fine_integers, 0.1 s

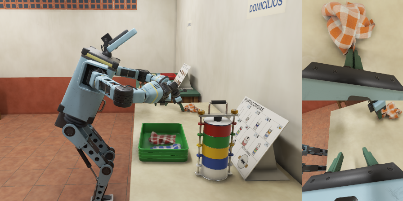R 474 -177 146, 2 77 -64, 100 -3 0, 60. L 693 97 19, 43 -1 -90, -3 -100 0, 3. Base. Camera 264 -1730 580, 9 96 -25, 100 -9 0
47379,-17702,14621,-17249,-16757,-8070,5952,69252,9740,1888,30583,-434,6884,338,0,0,0

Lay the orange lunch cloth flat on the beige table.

47378,-17702,14631,-17249,-16758,-8071,5952,69152,9740,3188,30579,-425,6886,526,-4,11,0
